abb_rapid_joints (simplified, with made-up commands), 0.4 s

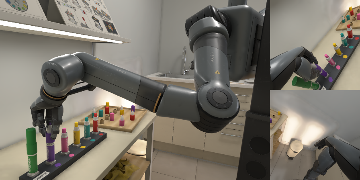R joints 48 146 -79 130 -48 22 159, 380 -424 282, 0 -1 -100, 100 -1 0, 96, tips 17 -13 122, 29 106 123, 6 107 125, -18 107 121. L joints -30 33 44 113 63 -71 -24, 317 606 121, 4 -1 -100, -100 -7 -4, 16, tips 17 -32 123, 25 -65 124, 6 -64 124, -14 -43 56. Torso joints 685. Base. Camera -230 813 358, 69 -70 -18, -71 -71 4
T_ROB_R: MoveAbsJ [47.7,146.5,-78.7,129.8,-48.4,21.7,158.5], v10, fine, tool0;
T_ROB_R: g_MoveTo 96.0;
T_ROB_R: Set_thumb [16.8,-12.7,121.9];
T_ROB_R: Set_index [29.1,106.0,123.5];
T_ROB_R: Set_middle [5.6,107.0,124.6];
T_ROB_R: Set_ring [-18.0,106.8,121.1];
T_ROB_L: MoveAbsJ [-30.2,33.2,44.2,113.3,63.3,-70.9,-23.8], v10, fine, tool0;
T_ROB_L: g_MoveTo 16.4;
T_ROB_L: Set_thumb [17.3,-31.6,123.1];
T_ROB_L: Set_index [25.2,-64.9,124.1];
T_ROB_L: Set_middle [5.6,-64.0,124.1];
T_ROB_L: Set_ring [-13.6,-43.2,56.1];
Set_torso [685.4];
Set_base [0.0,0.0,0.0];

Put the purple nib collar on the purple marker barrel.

T_ROB_R: MoveAbsJ [47.5,146.4,-78.4,129.8,-48.5,21.7,158.7], v10, fine, tool0;
T_ROB_L: MoveAbsJ [-25.9,43.7,45.0,98.9,84.2,-83.5,-55.0], v150, fine, tool0;
T_ROB_L: g_MoveTo 1.6;
T_ROB_L: Set_thumb [19.1,-46.9,118.2];
T_ROB_L: Set_index [24.2,-57.4,122.0];
T_ROB_L: Set_middle [5.6,-55.7,121.1];
T_ROB_L: Set_ring [-13.5,-43.2,56.1];
Set_base [-0.1,0.1,0.0];
